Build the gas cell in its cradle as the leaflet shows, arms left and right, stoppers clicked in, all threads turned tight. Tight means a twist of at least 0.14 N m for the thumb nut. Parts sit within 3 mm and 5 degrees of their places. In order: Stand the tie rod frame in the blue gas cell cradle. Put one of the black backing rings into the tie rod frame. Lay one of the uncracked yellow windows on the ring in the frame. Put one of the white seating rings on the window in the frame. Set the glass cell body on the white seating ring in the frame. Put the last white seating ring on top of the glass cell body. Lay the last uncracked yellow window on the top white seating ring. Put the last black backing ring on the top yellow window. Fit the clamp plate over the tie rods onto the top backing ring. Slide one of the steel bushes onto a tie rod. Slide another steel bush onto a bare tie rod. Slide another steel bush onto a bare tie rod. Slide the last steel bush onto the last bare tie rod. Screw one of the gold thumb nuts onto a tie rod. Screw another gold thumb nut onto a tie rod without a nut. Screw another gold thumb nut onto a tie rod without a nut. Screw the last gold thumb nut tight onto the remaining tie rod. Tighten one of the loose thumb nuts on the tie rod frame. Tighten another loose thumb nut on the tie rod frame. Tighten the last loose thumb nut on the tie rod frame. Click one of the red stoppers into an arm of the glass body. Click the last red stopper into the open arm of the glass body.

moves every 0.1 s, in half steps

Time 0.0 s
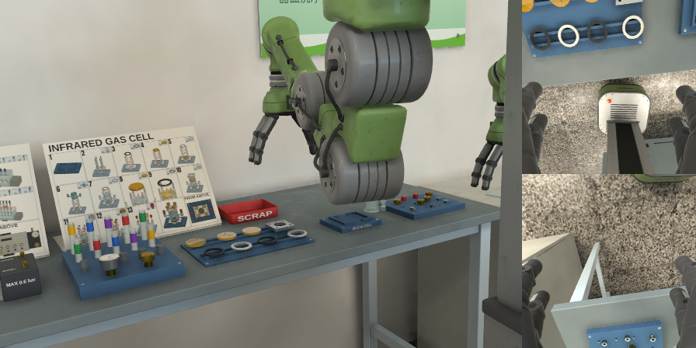C512 R641585579500600500406500467126t518426647i518574647m482574647r482426647e633548506 L510559562500600500594500533126t518574647i518426647m482426647r482574647e525524491

R499498498 L499498496
R499494498 L499494496
R499482496e501484502 L499484498e499486503
R501468496e501470502 L501468497e499470503
R501452497e501456502 L501452497e499456503
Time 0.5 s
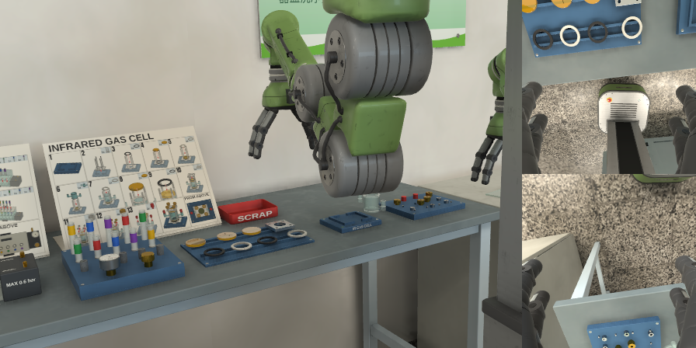C512 R641581579500600500405500467126t518426647i518574647m482574647r482426647e633545506 L510555562500600500594500533126t518574647i518426647m482426647r482574647e525521491

R501446497e499450504 L501444496e499448503
R499446498e499450504 L499446496e499450503
R499452496e499454503 L499452496e499454503
R497454497e499454503 L499454498e499456503
R499450498e499452503 L499452498e499454503
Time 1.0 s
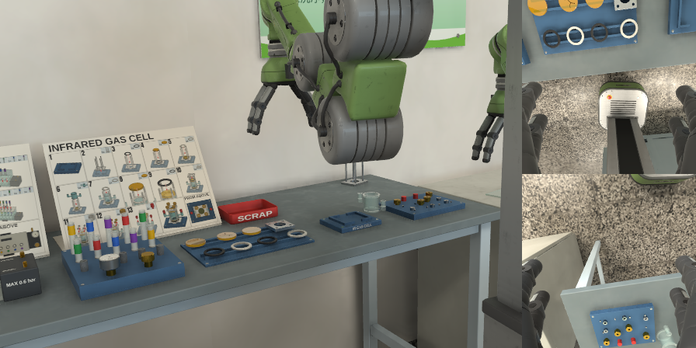C512 R641568579500600500405500467126t518426647i518574647m482574647r482426647e633532506 L510542562500600500594500533126t518574647i518426647m482426647r482574647e525508491

R499452498e499454503 L499452498e499454503
R501452497e501456502 L499454496e499454503
R499460496e499462503 L501460496e499462503
R499472496e500470500 L501472496e501474502
Re499488503
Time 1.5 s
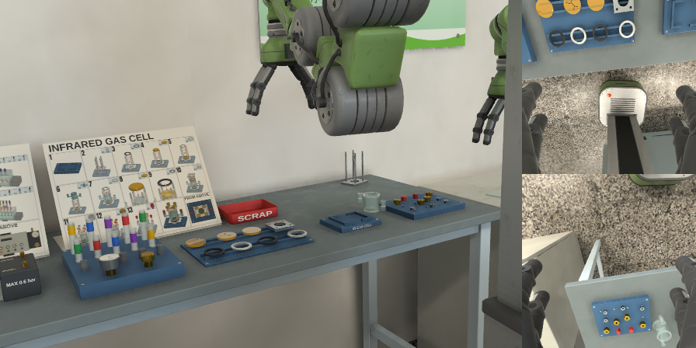C512 R641558579500600500406500467126t518426647i518574647m482574647r482426647e633521506 L510533561500600500594500533126t518574647i518426647m482426647r482574647e525497491

Re501498502 Le499496503
hold
hold
hold
L499498496
B505496503
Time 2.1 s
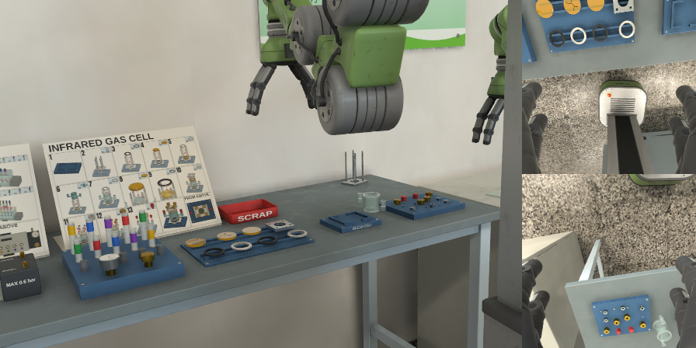C512 R641558579500600500405500467126t518426647i518574647m482574647r482426647e633521506 L510533562500600500594500533126t518574647i518426647m482426647r482574647e525497491

B511491508
B519485513
B526479517
B534474522
B539469526
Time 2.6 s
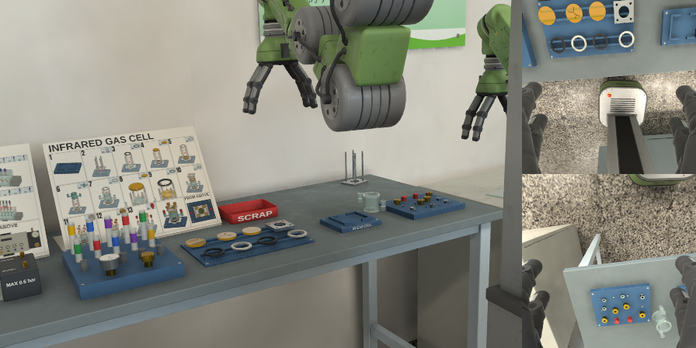C512 R637558593500600500407500463126t518426647i518574647m482574647r482426647e634521521 L507532570500600500593500537126t518574647i518426647m482426647r482574647e527497501

B545466529
B549462532
B553460534
B555458536
B556457537
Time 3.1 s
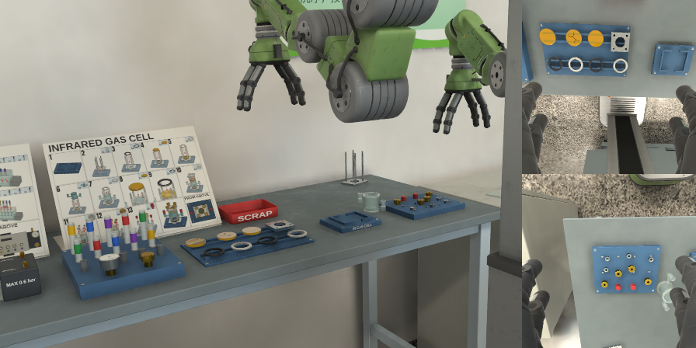C512 R629558629500600500412500452126t518426647i518574647m482574647r482426647e633521556 L502533591500600500588500548126t518574647i518426647m482426647r482574647e529497524

B557457538
B557457537
B555458536
B552460534
B548463532
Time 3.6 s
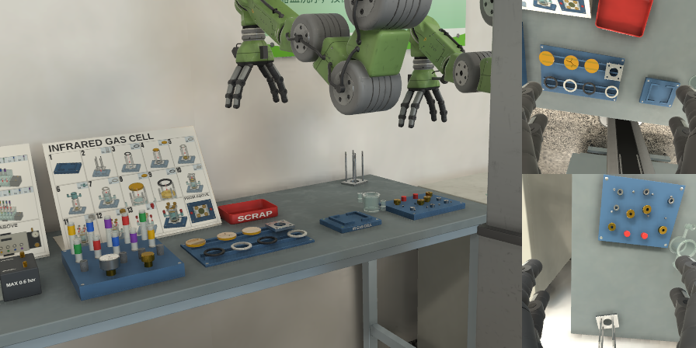C512 R614558668500600500419500441126t518426647i518574647m482574647r482426647e628521596 L493533613500600500581500559126t518574647i518426647m482426647r482574647e529497549

B543467528
B538471525
B532475521
B525480517
B518486512
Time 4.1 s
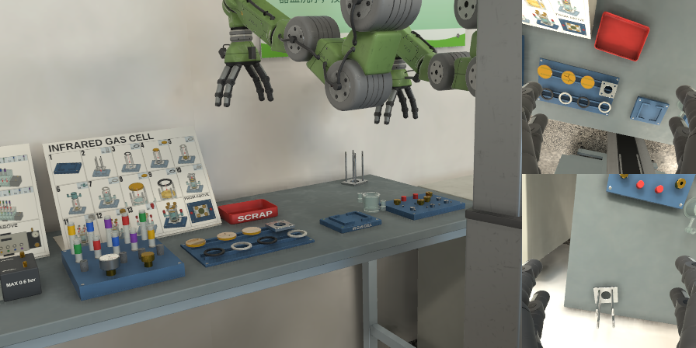C512 R601559691500600500425500434126t518426647i518574647m482574647r482426647e621521620 L486533627500600500575500566126t518574647i518426647m482426647r482574647e527497566

B510492507
hold
hold
hold
hold
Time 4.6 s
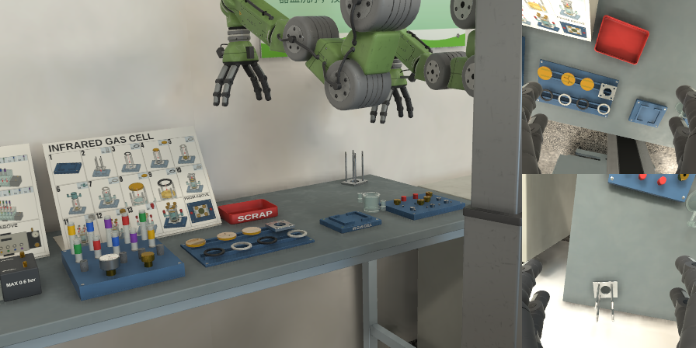C512 R599558693500600500425500433126t518426647i518574647m482574647r482426647e620521624 L485532627500600500575500567126t518574647i518426647m482426647r482574647e526497568

hold
hold
hold
hold
hold
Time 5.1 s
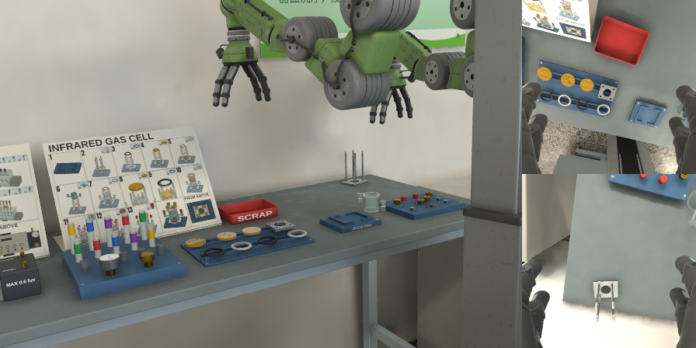C512 R599558694500600500425500433126t518426647i518574647m482574647r482426647e620521624 L484533628500600500575500567126t518574647i518426647m482426647r482574647e526497568

R495504504t500502500i500499500m500499500r500501500 L497518473500478500500t500498500i500502500m500502500r500498500
R486514515t500507500i500493500m500493500r500507500 L492542454500456500500t500493500i500507500m500507500r500493500
R478522527t500512500i500488500m500488500r500512500 L488564436500436500500t500488500i500512500m500512500r500488500
R475524532t500511500i500489500m500489500r500511500 L485572427500424500500t500489500i500511500m500511500r500489500
R475526532t500509499i500490499m500490499r500510499e485508531 L485580421500418500500t500491500i500511500m500511500r500489500e505550473
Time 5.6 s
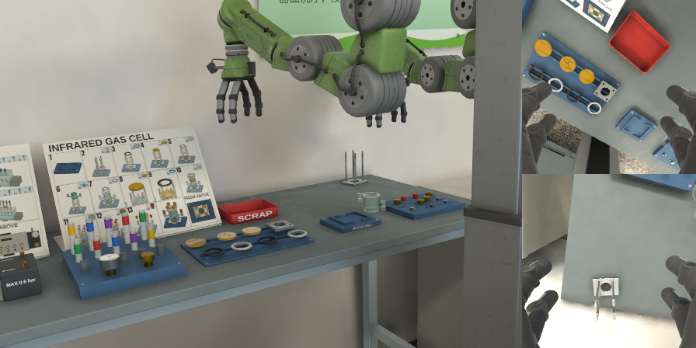C512 R595563699500600499425500434109t518438647i518563647m482563647r482437647e618524630 L482544616500600500541500591109t518563647i518437647m482437647r482563647e528510560

R475526532t500506500i500489500m500489500r500511500 L486578418500418500500t500494500i500511500m500511500r500489500
R475526532t500504500i500489500m500489500r500511500 L489576419500418500500t500495500i500511500m500511500r500489500
R475528532t500505500i500489500m500489500r500511500 L488580417500418500500t500495500i500511500m500511500r500489500
R475526532t500507500i500496500m500496500r500504500 L487580420498418501500t500494500i500511500m500511500r500489500
R476528534t500508500i500496500m500496500r500504500 L486578422497420499500t500492500i500509500m500509500r500491500
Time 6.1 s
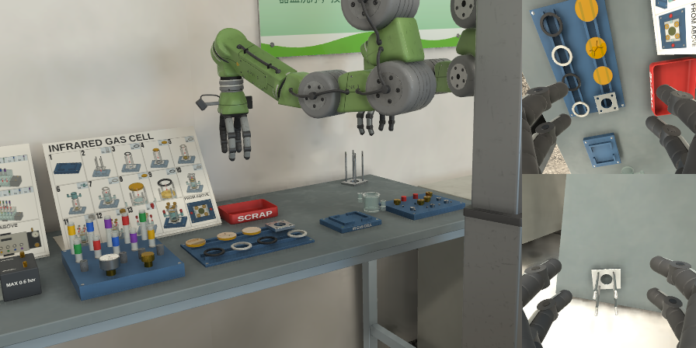C512 R589570708500600499425500434085t518447647i518548647m482548647r482452647e614526638 L479565596500600501469499595084t518553647i518453647m482453647r482547647e533528547

R476528534t500500501i500495500m500495500r500505500 L487566433497430499500t500491500i500505500m500505500r500495500e515544465
R474528535t500510500i500478498m500478498r500522498e491506518 L490552446500444500500t500491500i500503500m500503500r500497500e515528471
R476526534t500501500i500499500m500499500r500501500 L495530468500466500500t500501500i500505500m500505500r500495500
R476524534503498501500t500505499i500497500m500497500r500503500 Lt500491499i500522496m500522496r500478496
R476526534t500499499i500511500m500511500r500489500 Lt500499500i500501500m500501500r500499500
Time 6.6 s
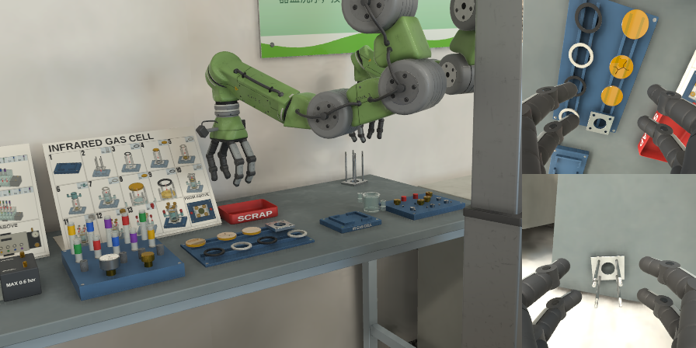C512 R582577717500600499426500433070t518454647i518540647m482540647r482460647e609525646 L477576585500600500433500574064t518545647i518464646m482464646r482536646e536535541

R476528534 Lt500496500i500495500m500495500r500505500
R476528534t500499500
R475526532
R478522527
R482516521
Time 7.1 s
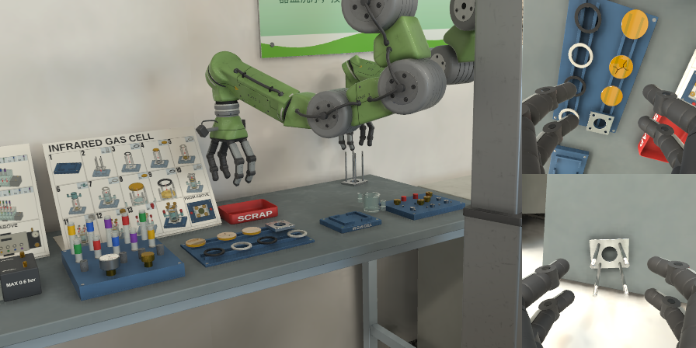C512 R575585726500600499426500433076t518454646i518546646m482546646r482454646e604523655 L477576585500600500434500575065t518541647i518460646m482460646r482540646e536535541

R491510512
hold
R501498497
hold
hold
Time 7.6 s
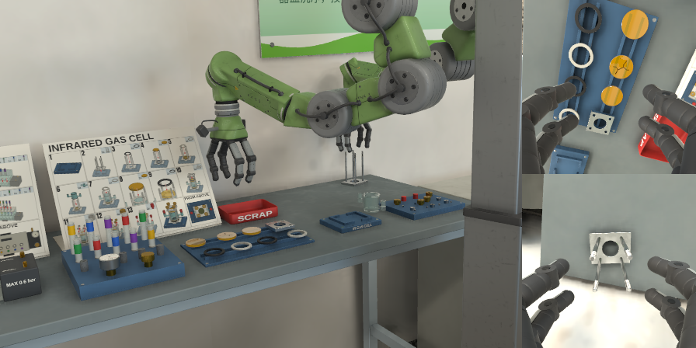C512 R574586728500600500426500433076t518454646i518546646m482546646r482454646e604522656 L477576585500600500434500575065t518541647i518460646m482460646r482540646e536535541

L501500497
R501498496
R501496496
hold
hold
hold
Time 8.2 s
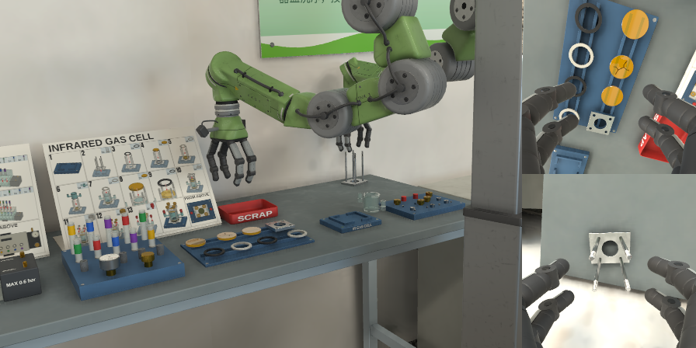C512 R574586728500600500426500433076t518454646i518546646m482546646r482454646e604522656 L477576585500600500434500575065t518541647i518460646m482460646r482540646e536535541

R501514496t500505500i500494500m500494500r500506500
R501530496
R500540494t500505500
R501538496t500505500i500495500m500495500r500505500
R501530496t500505500i500495500m500495500r500505500
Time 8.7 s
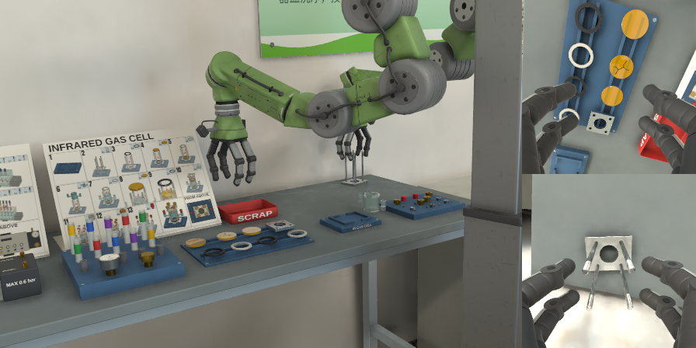C512 R574594727500600500426500433063t518461647i518539646m482539646r482461646e604524656 L477576585500600500434500575065t518541647i518460646m482460646r482540646e536535541

R501518497t500505500i500495500m500495500r500505500
R501508497t500505500i500495500m500495500r500505500
Rt500505500i500495500m500495500r500505500
Rt500505500i500495500m500495500r500505500
Rt500505500i500495500m500495500r500505500
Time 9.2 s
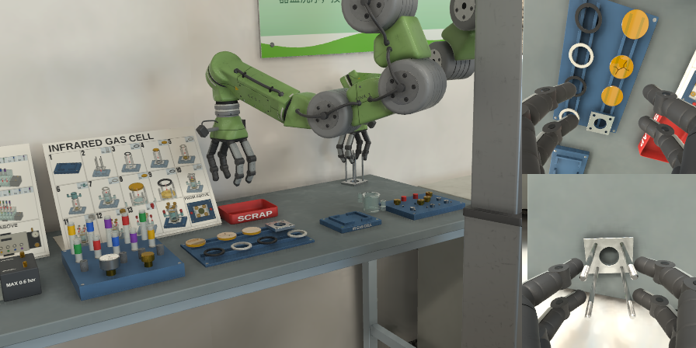C512 R574596727500600500426500433048t518468647i518532646m482532646r482468646e604525656 L477576585500600500434500575065t518541647i518460646m482460646r482540646e536535541

Rt500505500i500496500m500496500r500504500
Rt500505500i500495500m500495500r500505500
Rt500499500i500500501m500501500r500504500
Rt500501500i500499500m500499500r500501500
Rt500505499i500494499m500494499r500505499
Rt500509498i500489497m500488498r500510498
R501494496
R501482496m500490498
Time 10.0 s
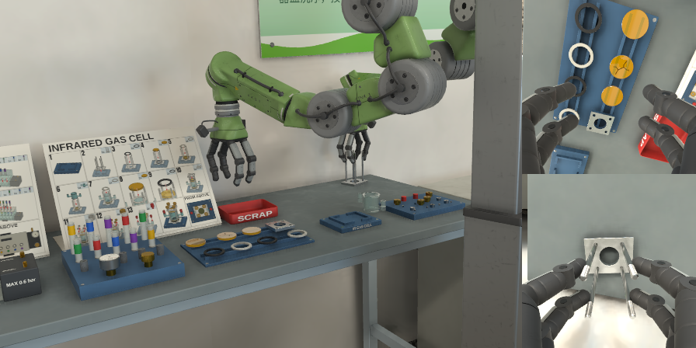C512 R574596727500600500426500433042t518472647i518529646m482529646r482472646e604525656 L477576585500600500434500575065t518541647i518460646m482460646r482540646e536535541

R501462497
R501436496
R500420487
R494434458499502498500
R486460424499506498500
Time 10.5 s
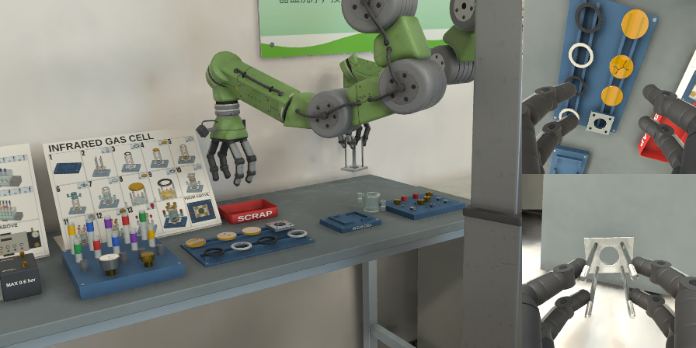C512 R573582724500600501426500433042t518472647i518529646m482529646r482472646e604524652 L477576585500600500434500575065t518541647i518460646m482460646r482540646e536535541

R481486397497506499500
R479494385498506501500
R477498381497508499500
R478498383497508499500
R479500385497506499500
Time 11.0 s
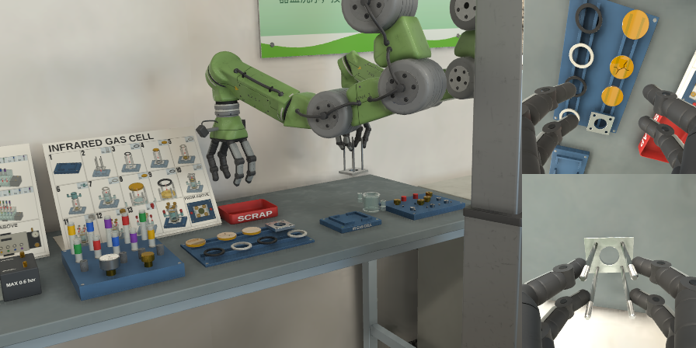C512 R568580697500600501421501438042t518472647i518529646m482529646r482472646e607535631 L477576585500600500434500575065t518541647i518460646m482460646r482540646e536535541

R480500382497506499500
R478500383497508499500
R479500385498508501500
R478500383498506501500
R480500382497506499500e523504439
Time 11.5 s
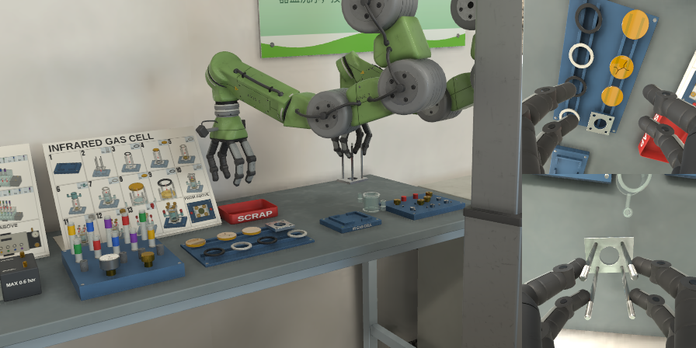C512 R563580667500600502418501443042t518472647i518529646m482529646r482472646e612541611 L477576585500600500434500575065t518541647i518460646m482460646r482540646e536535541

R480500382496508499500e523498443
R479500385496508499500
R479502385498506501500
R481500384498506501500
R480500382497506499500
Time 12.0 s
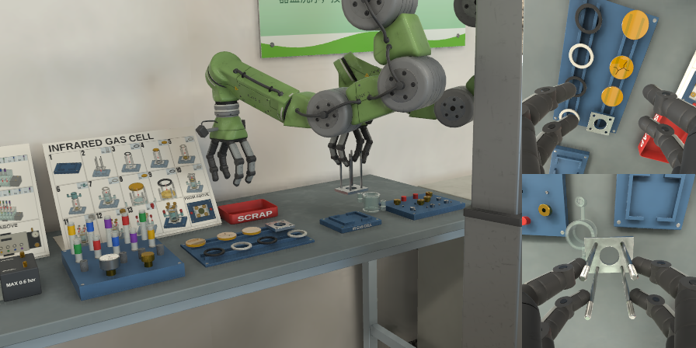C512 R557580638500600501415500448042t518472647i518529646m482529646r482472646e620542598 L477576585500600500434500575065t518541647i518460646m482460646r482540646e536535541

R481500384497508499500
R480504388498508501500
R483512398498506501500
R489534432498506501500
R497548467
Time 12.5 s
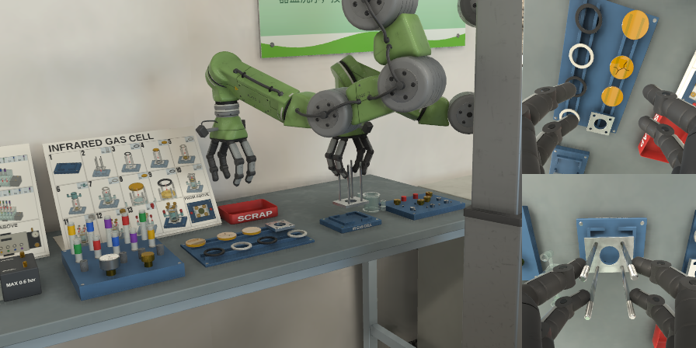C512 R553584613500600501412501453042t518472647i518529646m482529646r482472647e623547594 L477576585500600500434500575065t518541647i518460646m482460646r482540646e536535541

R500538489498504501500
hold
R502500499498500501500
hold
hold
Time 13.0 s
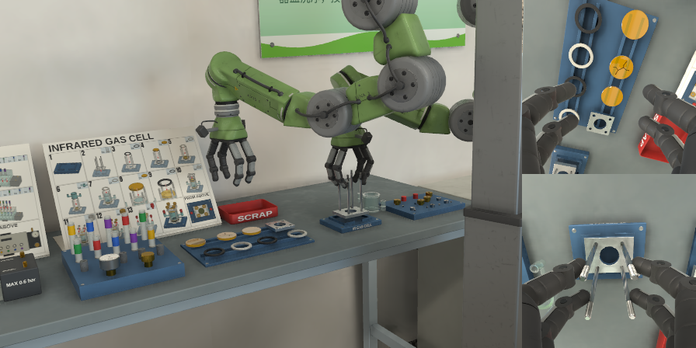C512 R553589612500600500411500455042t518472647i518529646m482529646r482472646e623550593 L477576585500600500434500575065t518541647i518460646m482460646r482540646e536535541

hold
hold
hold
R502500499
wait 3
R503500501
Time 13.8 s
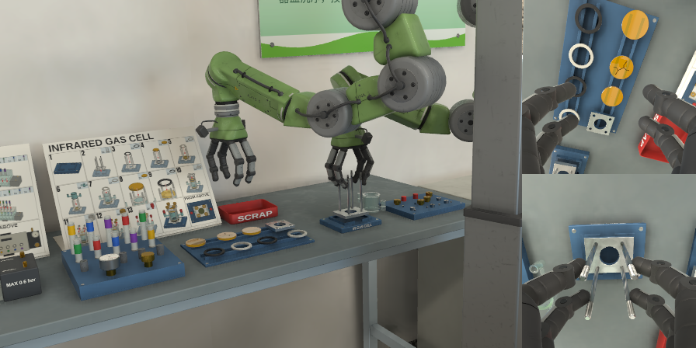C512 R553589612500600500411500455042t518472647i518529646m482529646r482472646e623550593 L477576585500600500434500575065t518541647i518460646m482460646r482540646e536535541

R502502506
R503504508
R502508506e500500500
R501510502e502498499
R502510499e502500499
